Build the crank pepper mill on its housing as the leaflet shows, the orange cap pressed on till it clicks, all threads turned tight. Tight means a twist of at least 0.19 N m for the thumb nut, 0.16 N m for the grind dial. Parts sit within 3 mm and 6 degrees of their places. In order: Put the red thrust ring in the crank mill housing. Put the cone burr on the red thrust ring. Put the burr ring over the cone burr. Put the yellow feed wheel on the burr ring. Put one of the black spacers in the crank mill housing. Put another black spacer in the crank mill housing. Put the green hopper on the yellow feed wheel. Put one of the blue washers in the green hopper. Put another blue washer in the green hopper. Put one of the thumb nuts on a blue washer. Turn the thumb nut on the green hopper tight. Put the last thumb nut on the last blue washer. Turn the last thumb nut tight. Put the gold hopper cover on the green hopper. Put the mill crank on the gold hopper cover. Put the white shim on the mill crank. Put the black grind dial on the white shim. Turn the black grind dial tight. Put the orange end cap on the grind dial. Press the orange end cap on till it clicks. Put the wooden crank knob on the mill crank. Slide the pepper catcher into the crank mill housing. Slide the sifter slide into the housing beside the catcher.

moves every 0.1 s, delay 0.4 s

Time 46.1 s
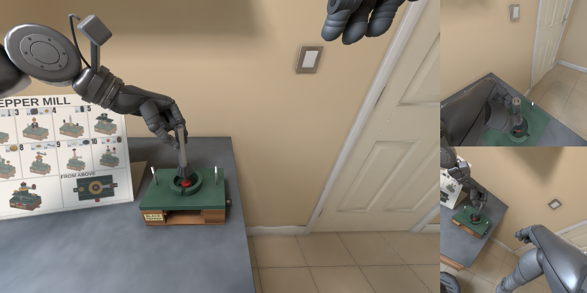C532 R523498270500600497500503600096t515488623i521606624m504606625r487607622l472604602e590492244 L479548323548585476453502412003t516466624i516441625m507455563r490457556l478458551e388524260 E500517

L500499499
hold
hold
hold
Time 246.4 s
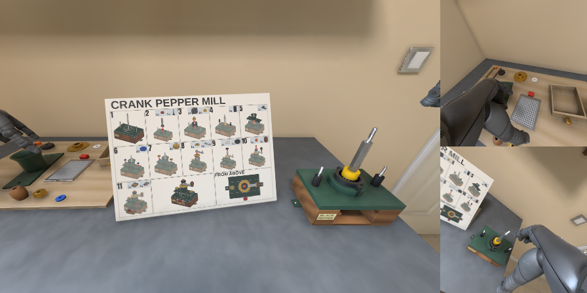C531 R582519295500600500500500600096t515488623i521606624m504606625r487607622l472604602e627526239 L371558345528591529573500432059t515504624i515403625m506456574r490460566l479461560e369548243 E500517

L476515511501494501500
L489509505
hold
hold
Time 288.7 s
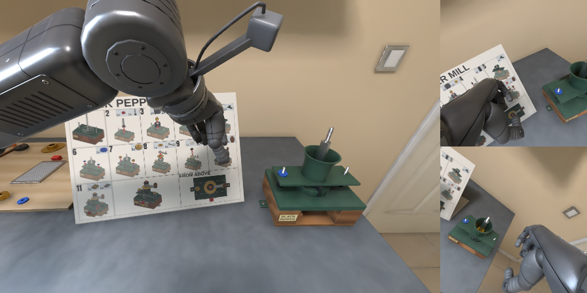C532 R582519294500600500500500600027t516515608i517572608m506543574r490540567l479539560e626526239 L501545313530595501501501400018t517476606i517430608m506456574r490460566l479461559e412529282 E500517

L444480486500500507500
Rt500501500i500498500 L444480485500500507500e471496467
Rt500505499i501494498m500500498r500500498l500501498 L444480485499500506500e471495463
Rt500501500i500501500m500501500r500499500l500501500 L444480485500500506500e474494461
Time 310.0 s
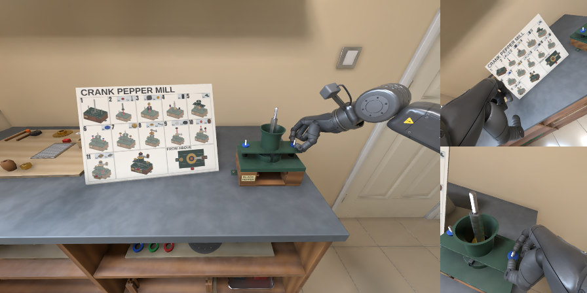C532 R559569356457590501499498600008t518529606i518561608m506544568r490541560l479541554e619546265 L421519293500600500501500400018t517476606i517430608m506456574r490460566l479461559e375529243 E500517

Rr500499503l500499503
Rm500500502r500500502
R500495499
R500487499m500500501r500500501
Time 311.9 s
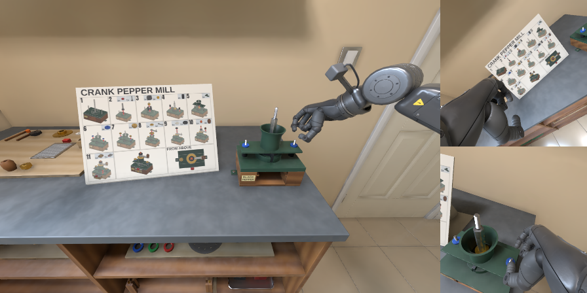C532 R559559356457590501499498600018t517524607i517571609m506543574r490540566l478539559e617543266 L421519293500600500501500400018t517476606i517430608m506456574r490460566l479461559e375529243 E500517

hold
hold
hold
hold
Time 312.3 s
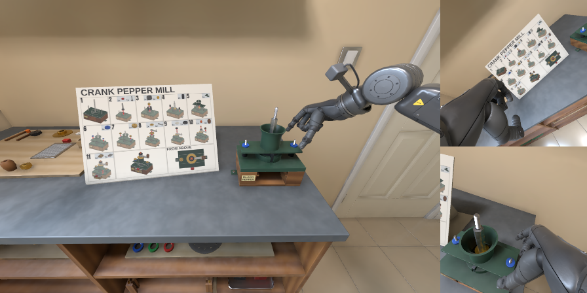C532 R559560356457590501499498600064t517494625i515604624m506543574r490540566l478539559e617543266 L421519293500600500501500400018t517476606i517430608m506456574r490460566l479461559e375529243 E500517

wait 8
R500486498t500509501i500495501 L501499491
R499473496t500515501i500490501 L502499483e497498489
R493460487500501498500t500515501i500488501 L503499474e495496482
R486459476500502495500t500512500 L503499471e495495479
R478466463500502493500t499512500i499492499 L503498474e496496482
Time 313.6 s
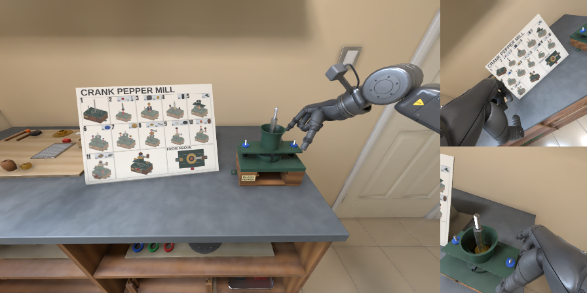C532 R559559356457590501499498600070t515489623i515604624m506543574r490540566l478539559e617543266 L421519293500600500501500400018t517476606i517430608m506456574r490460566l479461559e375529243 E500517

R473481454499503492500t499514500i499490500e499478489 L502499480e497498487
R470492450499504491500t500512500i500490500 L502499489e499498493
R470496449499504490500t500509500i500489500
R468499450498504490500t500501500i500490500
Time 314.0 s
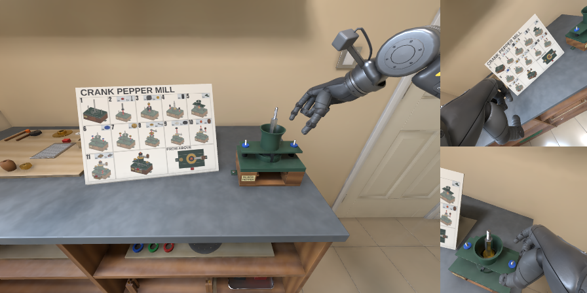C532 R554544348462592502501498600043t515508624i515589626m506543574r490540566l478539559e615534265 L422519283500600500501500400018t517476606i517430608m506456574r490460566l479461559e373528236 E500517

R466500452498504490500t500501500i500495500
R461506460498504489500t500499500i500497500 L500499499
R458515471498504488500t501506499i501493499m500500498r500500499l501500499
R459529487498504490500t501500500i500498500m500501500r500500501l501500501e463481520
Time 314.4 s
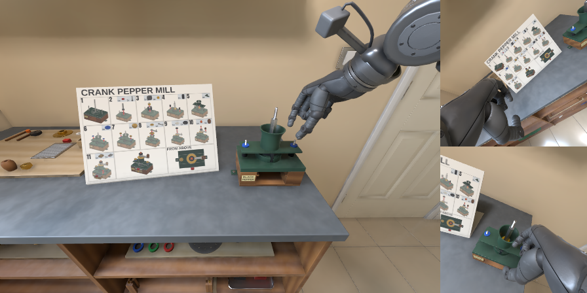C531 R542542329474597503506499600025t515520625i515576626m506543574r490540566l478539559e614526262 L422519280500600500501500400018t517476606i517430608m506456574r490460566l479461559e373527234 E500517

R462539499498504491500t500501500m500500501e462489523
R466544507498503493500r500500501l500500501e463497525
R468544509498502494500
R474535508499502495500
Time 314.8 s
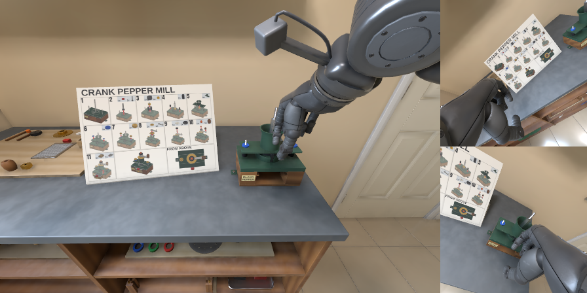C531 R529546317488599502512499599020t515521624i515571625m506543573r490540565l479539559e607519265 L422519280500600500501500400018t517476606i517430608m506456574r490460566l479461559e373527234 E500517

R482527505500502496500
R491513502
hold
R501499499
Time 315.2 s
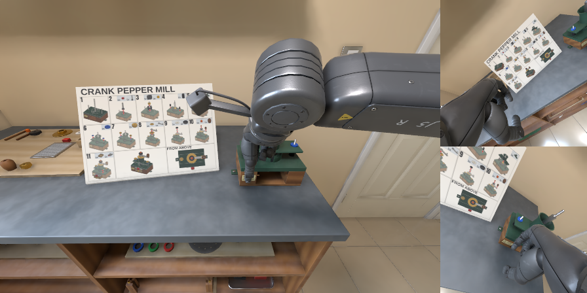C532 R515565320499600499516501599022t515521624i515572626m506543575r490540566l479539560e589517276 L422519280500600500501500400018t517476606i517430608m506456574r490460566l479461559e373527233 E500517

hold
hold
B501503502
B505510509
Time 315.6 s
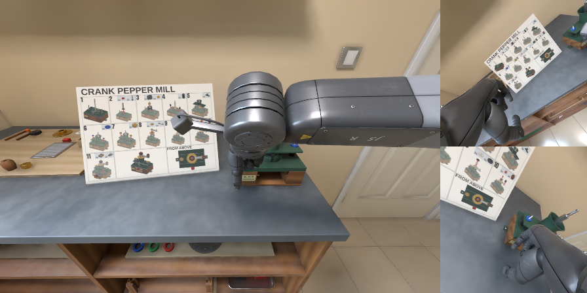C532 R512569321500600500517500599022t515521624i515572626m506543575r490540566l479539560e586518278 L422519280500600500501500400018t517476606i517430608m506456574r490460566l479461559e373527234 E500517

B510522519
B515535529
B519546537
B523554543
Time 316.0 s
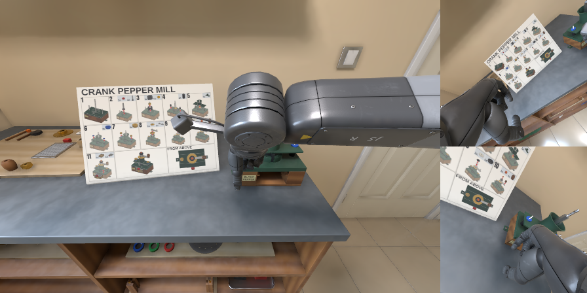C531 R512569321500600500517500599022t515521624i515572626m506543575r490540566l479539560e584518278 L422519280500600500501500400018t517476606i517430608m506456574r490460566l479461559e372527234 E500517

B525559548
B525562551
B525562552
B524561550
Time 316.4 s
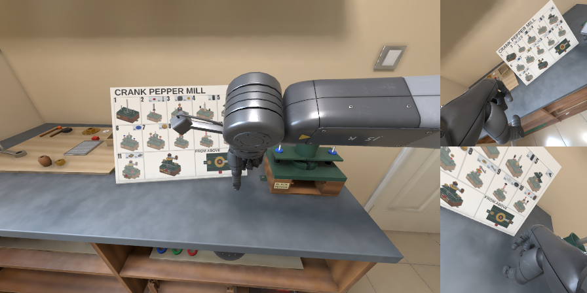C532 R512569321500600500517500599022t515521624i515572626m506543575r490540566l479539560e585518278 L422519280500600500501500400018t517476606i517430608m506456574r490460566l479461559e373527233 E500517

B523556546
B520548540
B517538532
B512528523
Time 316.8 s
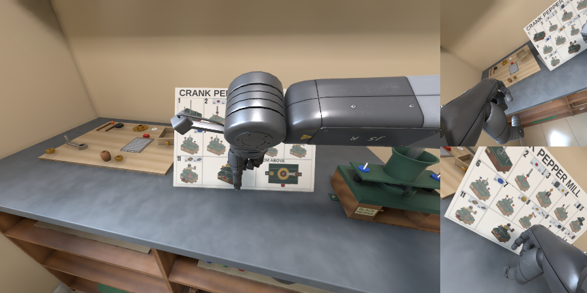C532 R512568321500600500517500599022t515521624i515572626m506543575r490540566l479539560e586518278 L422519280501600500501500400018t517476606i517430608m506456574r490460566l479461559e374527233 E500517

B507516513
B504507507
B507507508
B516515516
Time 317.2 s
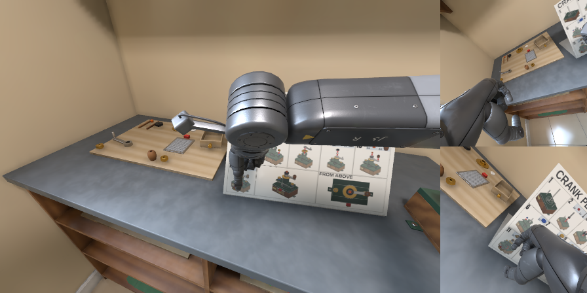C532 R513569320501600500517500599022t515521624i515572626m506543575r490540566l479539560e589518276 L423519280501600500501500400018t517476606i517430608m506456574r490460566l479461559e377527233 E500517

R497501502 B525526526
B534535534
B540543541
B544547546
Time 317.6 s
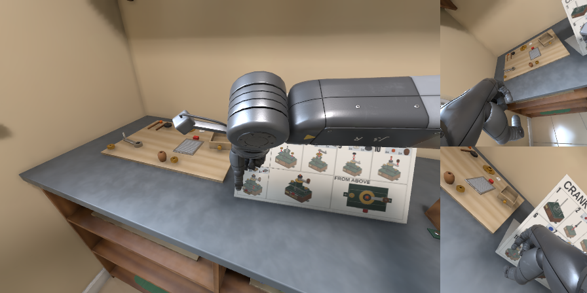C531 R512568321500600500517500599022t515521624i515572626m506543575r490540566l479539560e586518278 L423518280500600501500501400018t517476606i517430608m506456574r490460566l479461559e373527235 E500517

B546549549
B547550550
B544548548
B541545544
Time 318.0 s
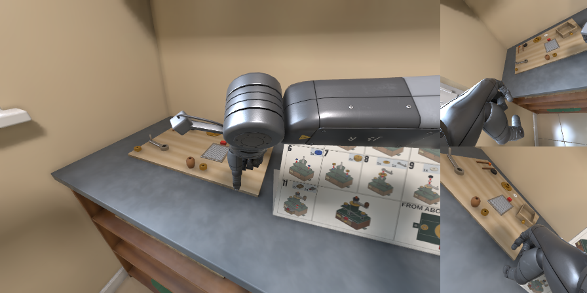C532 R512569321500600500517500599022t515521624i515572626m506543575r490540566l479539560e585518278 L422519280500600500501500400018t517476606i517430608m506456574r490460566l479461559e373527233 E500517

B537539539
B530531532
B522522523
B513514514
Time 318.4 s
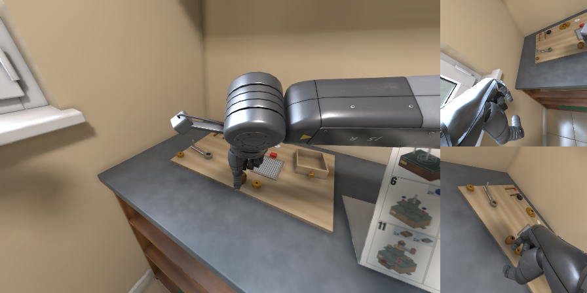C532 R512569321500600500517500599022t515521624i515572626m506543575r490540566l479539560e589518274 L422519280501600500501500400018t517476606i517430608m506456574r490460566l479461559e376527233 E500517

hold
hold
hold
hold
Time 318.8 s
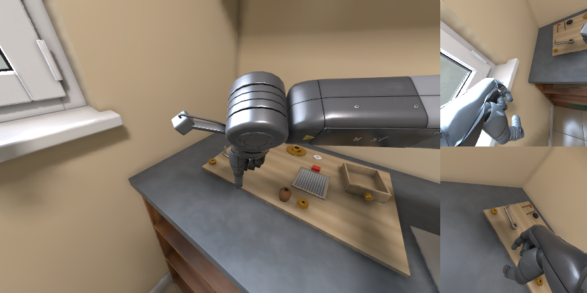C532 R513569320500600500517500599022t515521624i515572626m506543575r490540566l479539560e588518276 L423519279501600500501500400018t517476606i517430608m506456574r490460566l479461559e375527233 E500517

hold
hold
hold
hold
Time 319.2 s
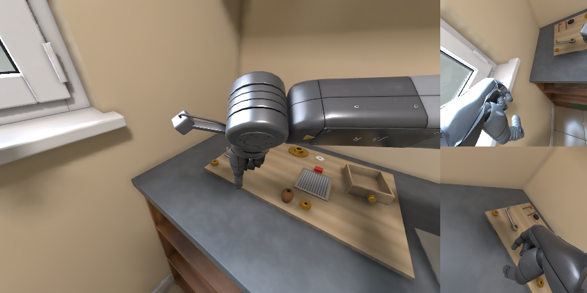C531 R512569321500600500517500599022t515521624i515572626m506543575r490540566l479539560e585518278 L422519280500600500501500400018t517476606i517430608m506456574r490460566l479461559e373527234 E500517

R496502510
R489505523 L501499499
R482509538
R478510545
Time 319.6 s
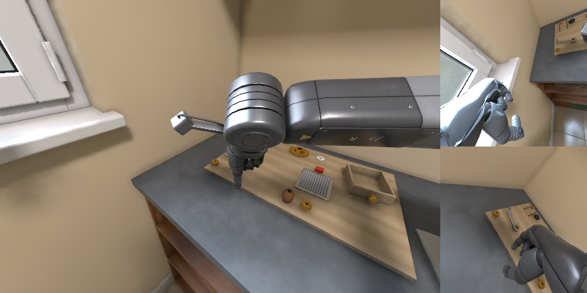C532 R512569321500600500517500599022t515521624i515572626m506543575r490540566l479539560e586518278 L422519280501600500501500400018t517476606i517430608m506456574r490460566l479461559e374527233 E500517

R476512549
R476511550
R477511550
R478511546
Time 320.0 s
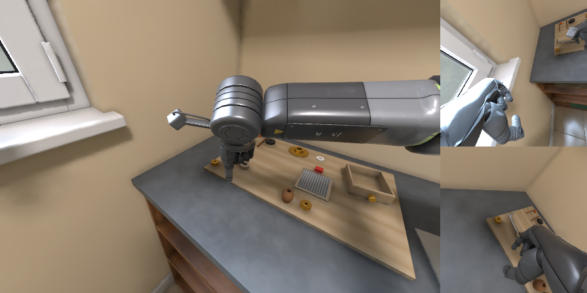C532 R507571332500600500517500599022t515521624i515572626m506543575r490540566l479539560e580520282 L422519280500600500501500400018t517476606i517430608m506456574r490460566l479461559e373527234 E500517

R483514535
R490514522
R497509510
hold
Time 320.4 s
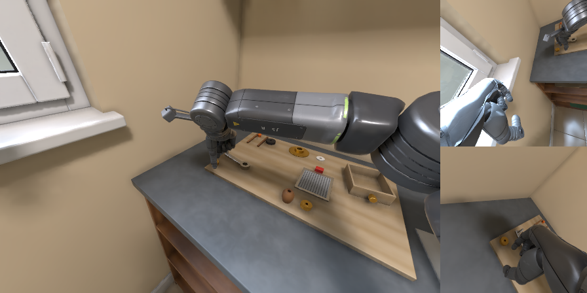C532 R496577354501600499517501599022t515521624i515572626m506543575r490540566l479539560e561529289 L422519280500600500501500400018t517476606i517430608m506456574r490460566l479461559e374527233 E500517

R501499499
hold
hold
R507505503
